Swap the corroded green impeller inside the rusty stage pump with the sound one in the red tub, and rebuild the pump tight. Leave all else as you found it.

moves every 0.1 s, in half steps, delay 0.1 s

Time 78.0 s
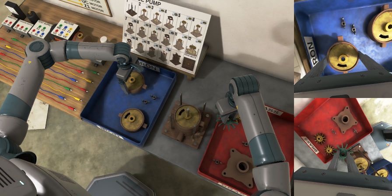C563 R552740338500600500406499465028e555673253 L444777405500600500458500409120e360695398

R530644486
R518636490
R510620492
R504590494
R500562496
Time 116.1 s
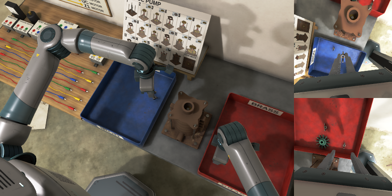C563 R541757307500600500463500407066e560684224 L476727364500600500502500400017e395665388

R502590492500480500500 L583492401
R498554496 L561508425500496498500
R496530498 L541516451
R496512500 L520516472
L508512486
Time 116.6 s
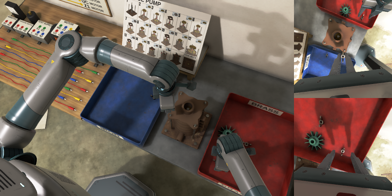C563 R543776304500600500477500403066e559690223 L492725346499600501506501400017e413662378

hold
hold
hold
hold
L496498500
hold
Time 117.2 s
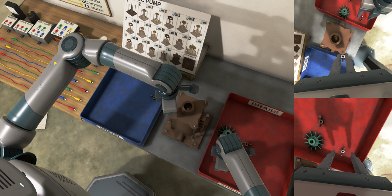C563 R542776304500600500477500403066e559690223 L493727344500600500506500400017e415664377

L496498502
R498498502 L496498502
L496498502
hold
hold
L496498500
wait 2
R496516498500502498500 L496514498498500500500
R496536498500504498500 L496530498
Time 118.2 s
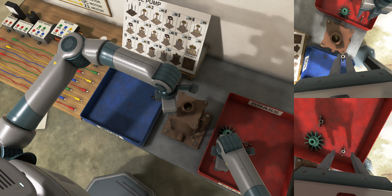C563 R542776305500600500477500403066e559690223 L493727345500600500506500400017e414664377

R496550498 L496542498
R498550498 L496540500
R498534498 L496532498
R498518498 L496524498
L496518498
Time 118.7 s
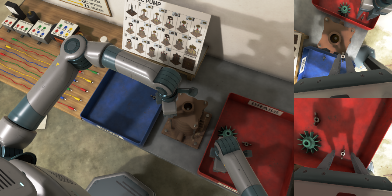C563 R542785304500600500475500403066e559694225 L493734344500600499506499400017e415668378

L496514500500506498500
R498498500 L496510500500538500500e502510500
L496504500500574500500e504506498
L496502500500604500500
L496502500500618500500
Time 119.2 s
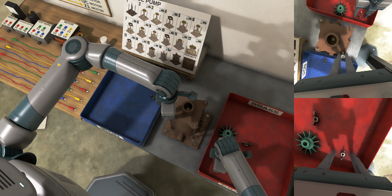C563 R543786304500600500475500403066e559694225 L493737344500600499490500401017e414670378

L496502500500622500500
L494502500500618500500
L494502500500586500500e502510500
L494502500500550500500
hold
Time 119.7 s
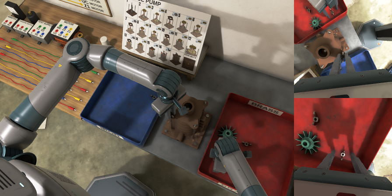C563 R543786304500600500475500403066e559694225 L493737344500600499423499436017e415672378

hold
hold
hold
L494500500500500500525
hold
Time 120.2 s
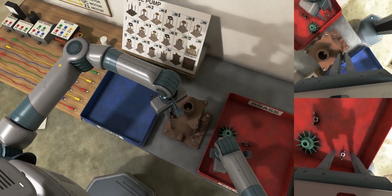C563 R543786304500600500475500403066e559694225 L493737344500600499418500443017e415672379

L496496498
L498492498
L498484498
L500476494
L504478468
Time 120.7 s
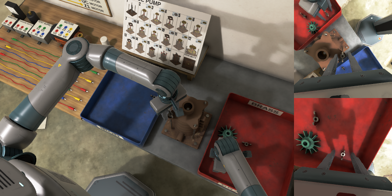C563 R542786305500600500475500403066e559694225 L493736344500600499418499443042e414672379

L505486442
L485492432
L459496439
L432498475
L420498513e445498537
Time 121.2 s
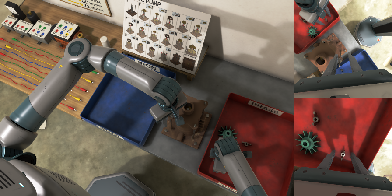C563 R543786304500600500475500403066e559694225 L492734335500600500418500443042e417670377

L431498551
L455498573
L495500576500500502500
L533500562
L562500527
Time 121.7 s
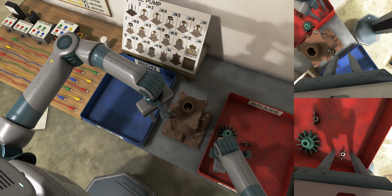C563 R542785305501600500475500403066e559694225 L482734345500600499417500444041e407671383

L572500489
L561500449
L537498425e557494459
L497498420e528492478
L461498435
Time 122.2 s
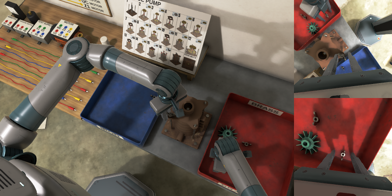C563 R543786305500600500475500403066e559694225 L493734341499600499417499444042e416671377

L430498473
L420498511
L431498549
L457500573
L497500578
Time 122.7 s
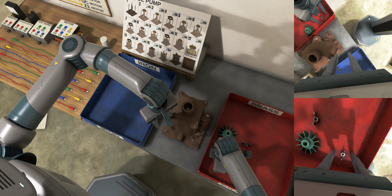C563 R542786304500600500475500403066e559694225 L483734337501600500417500444042e410670381

L533500562
L562500527
L572498489e563498459
L561498449e565494455
L537498425e553492461
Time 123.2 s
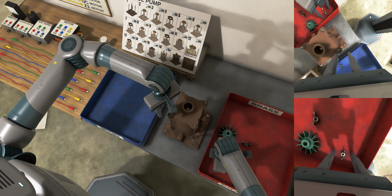C563 R542786305500600500475500403066e559694224 L489734346499600499417499444041e411672381

L497498422
L459498435
L432498473
L420498511
L431498549
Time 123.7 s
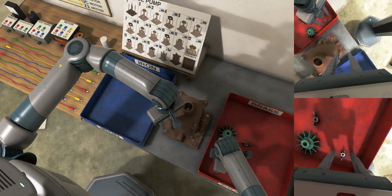C563 R543786304500600500475500403066e559694225 L489734334500600500417500444042e416670378

L457500575
L497500578
L533500562
L562500527e540500475
L572498489
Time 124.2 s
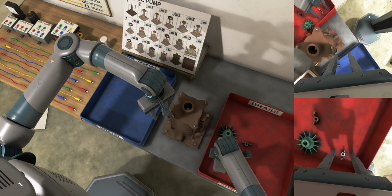C563 R542786305500600500475500403066e559694224 L484734347500600499417499444041e409672382

L561498449
L537498425
L497498420
L461498435
L430498473
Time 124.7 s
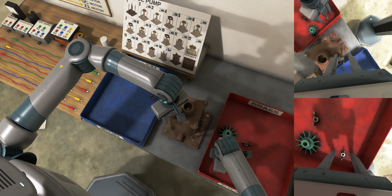C563 R543786304500600500475500403066e559694225 L493735338499600500417499444042e418671376

L420498511e443500539
L431498549e435502543
L457498573e441504537
L497500576e474510518
L533500560e504506498
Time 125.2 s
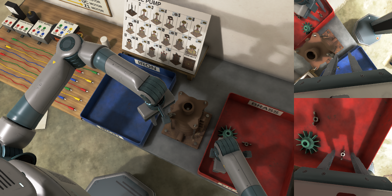C563 R542786304500600500475500403066e559694225 L482735340500600500417500444041e408671383

L558500523
L564500487
L551498463
L531498462502492498500
L514498482500458498500
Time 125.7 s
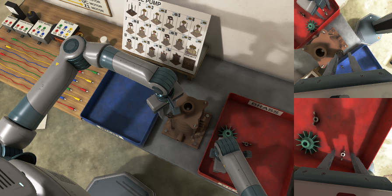C563 R543786305500600500475500403066e559694225 L491735345499600499417499444042e413671379

L504500504500424498500
L500500514500428498500
L498500514500454498500
hold
hold
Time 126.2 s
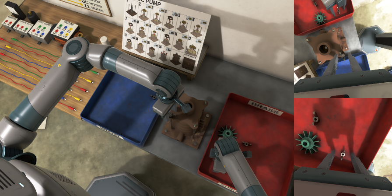C563 R542786304500600500475500403066e559694225 L493735344500600500442500419042e415671378

L496498500500498500500
hold
L496496498500500500460
L498496498500500500460
L498496498500500500469
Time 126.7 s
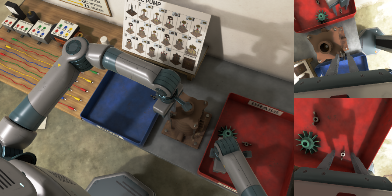C563 R542786304500600500475500403066e559694225 L493735344500600500444500417015e415671378

hold
L496498498500506500500
L496498498500538500500e502498498
L496498498500570500500
L496498498500568500500
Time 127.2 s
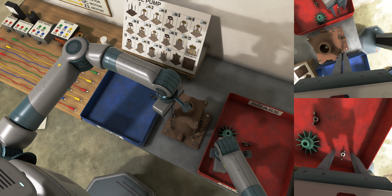C563 R542786305500600500475500403066e559694225 L493735344500600500437500423004e415671378

hold
hold
L496498498
hold
hold
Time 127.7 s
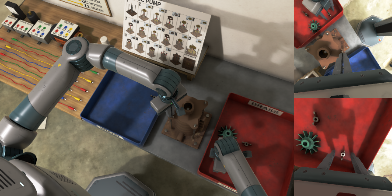C563 R542786305500600500475500403066e559694225 L493735345500600500420500440004e415671378

R498498500500500500460 L496498498500502500538
R498498500500500500460 L496496498
R496498500500500500460
R496498500500500500467 L496492500
L496484500
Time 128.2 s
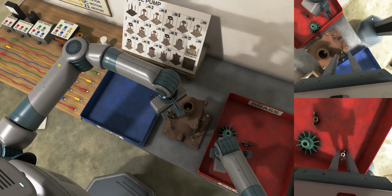C563 R542786305500600500475500403017e559694225 L493735344500600500419500441042e415671378

R498494500 L494472506500498500500
R498480500 L482462530500492500500
R498460500 L465460562500484500500
R496426502500496500500 L447474599500474500500
R496392506500494500500 L430496627500464500500e413502551
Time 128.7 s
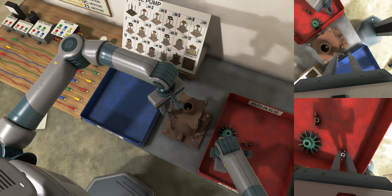C563 R542782305500600500475500403017e559694224 L490729350500600500422500437042e412669380

R494362510500490500500 L424528639500454500500e407518553
R492344518500486500500 L424556639500448500500
R490336530500484500500 L432590621500446500500
R487336542498482500500 L443620603500444500500
R483342560498482500500e495432568 L455642579500446500500
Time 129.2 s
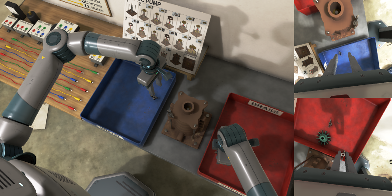C563 R541755308500600501484501401017e560684224 L477738376500600499447499415042e394673390

R477350578498482500500e489428592 L467656560500448500500
R471368602500480500500 L477652538502456500500e482582506
R466390622500480500500 L484638522502466500500
R462418639500482500500 L490608510502478500500
R460444649500484498500 L494578504500486500500
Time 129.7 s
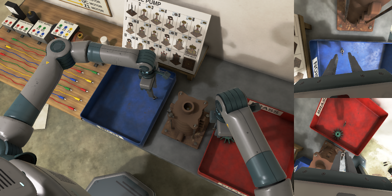C563 R537728327500600500497500400017e557671241 L471768386499600499476499403042e387689393

R458472649502486498500 L496548502
R462492635502490498500 L498526500
R470508606502492498500
R479516572
R489518538
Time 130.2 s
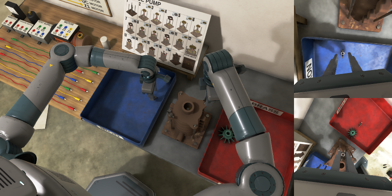C563 R530724354500600499505499400017e548667269 L471777387499600499480499402042e387696393

R494516516
R498508504502500500500 L498498498
hold
hold
hold
hold
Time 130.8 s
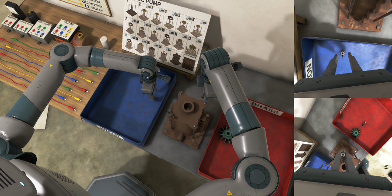C563 R529726357500600500506500400017e546668274 L471777387500600499480499402042e387696393

hold
R498498498 L500498496
hold
hold
R498498498
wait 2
R498516498 L498518500502502498500
R496532498 L498536502502504498500
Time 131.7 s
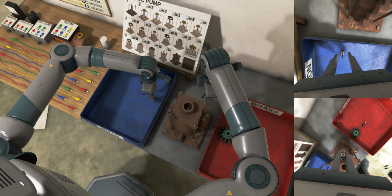C563 R530726357500600500506500400017e546668273 L471777386500600499480499402042e387696393

R496542498 L498550502
R498542500 L500548500
R498534498 L500534500
R498524498 L498518500
R498518498e500508502
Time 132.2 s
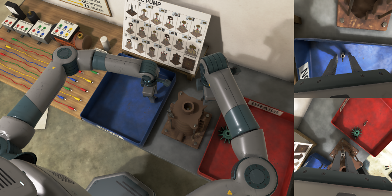C563 R529734357500600500506500400017e547672273 L471785387500600500478500402042e387701392

R498514498500506500500e498504506
R498508498500538500500
R496504500500574500500
R498502500500604500500
R498502500500616500500
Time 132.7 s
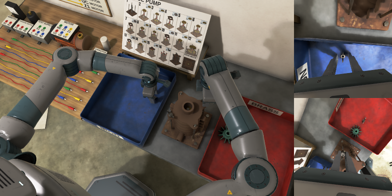C563 R530736357500600500489500401017e547673273 L471786387500600500478500402042e387701392

R498502500500622500500
R498500498500618500500
R498500498500586500500
R498500498500550500500
hold
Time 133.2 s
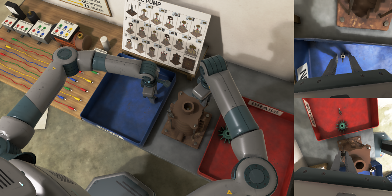C563 R530737357500600500423500436017e547672273 L471786387500600500478500402042e387701392

hold
hold
hold
R496500498500500500525
hold
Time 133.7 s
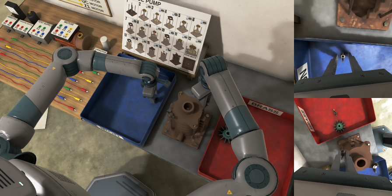C563 R530737357500600500417500444017e547672273 L471786387500600500478500402042e387701392

R496498498
R498492500
R498482498
R498476504
R492478528 L498498498
